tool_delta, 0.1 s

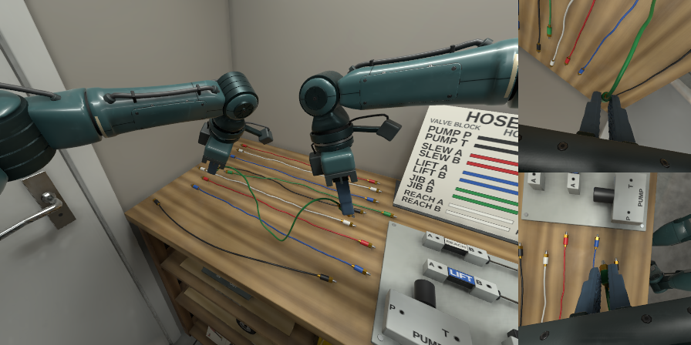R 165 289 314, 31 92 -23, -24 -16 -96, 11. L -109 291 452, -34 88 32, -16 29 -94, 11. Base. Head 0 34. Camera 1349, 0 56 83, 100 0 0

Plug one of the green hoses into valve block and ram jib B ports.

R519486482501487493489 L523508463498512486489 B500500500
